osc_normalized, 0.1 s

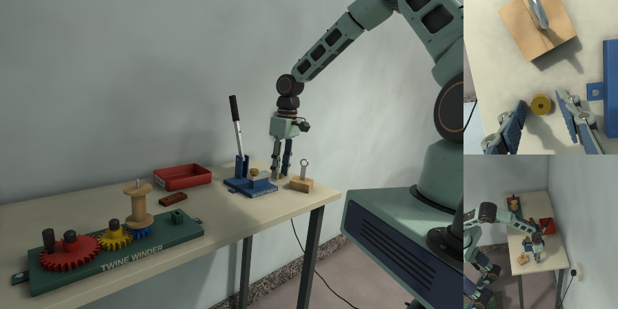R 529 87 26, 0 1 -100, -55 83 1, 45. Camera -257 454 316, 93 -23 -27, -23 -97 5

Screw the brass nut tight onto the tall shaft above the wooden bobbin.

[0.000, 0.000, 0.000, 0.000, 0.000, 0.000, 0.75]
